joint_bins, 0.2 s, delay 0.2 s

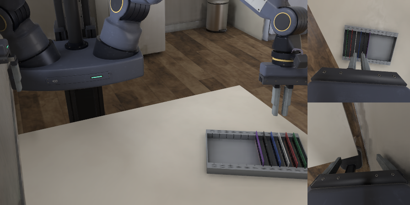R joints 121 -43 105 108 26 57 -23, 421 -200 193, 0 0 -100, 0 -100 0, 110. L joints 29 47 -3 56 -6 59 -45, 584 506 125, 21 -7 -98, -26 -97 1, 13. Torso joints 536. Camera 1272 51 598, -85 16 -50, 20 98 -2

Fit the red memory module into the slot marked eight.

128 128 128 128 128 128 128 255 130 141 130 107 129 135 124 30 128
